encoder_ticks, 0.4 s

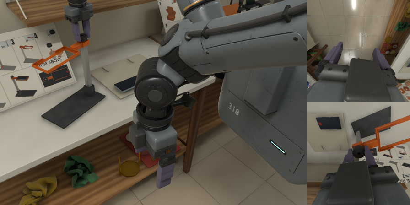R joints -10 139 -50 86 -28 52 -14, 267 -743 300, -1 0 -100, 93 37 -1, 36. L joints 144 -1 -114 116 -42 38 -147, 315 -58 304, 0 0 -100, 0 -100 0, 94. Torso joints 512. Base. Camera 511 275 771, -39 -68 -62, -88 47 5
1932,3633,1478,3028,1732,2636,1893,36,3687,2035,754,3373,1570,2478,373,94,512,0,0,2048

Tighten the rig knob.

2007,3564,1554,2999,1516,2588,2363,0,3687,2034,754,3373,1569,2478,373,94,512,0,0,2048
